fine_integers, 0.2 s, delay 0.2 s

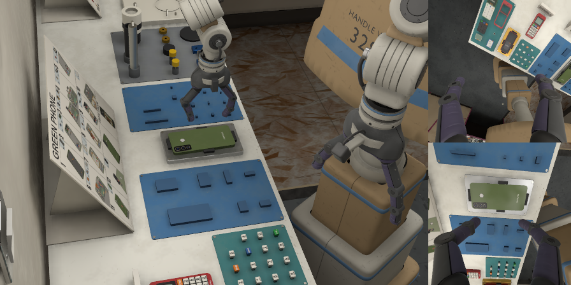R 204 -364 127, 0 0 -100, -88 48 0, 69, tips 0 -43 145, 0 43 145. L 386 136 416, 0 0 -100, 0 -100 0, 126, tips 0 75 146, 0 -74 147. Base. Camera 1002 404 1096, -53 -49 -69, -72 69 6
20415,-36436,12678,-16066,26987,58,6940,0,-4317,14462,0,4283,14531,38601,13615,41647,-31398,6,31,12610,0,7456,14602,0,-7401,14657,0,0,0

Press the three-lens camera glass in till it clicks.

done
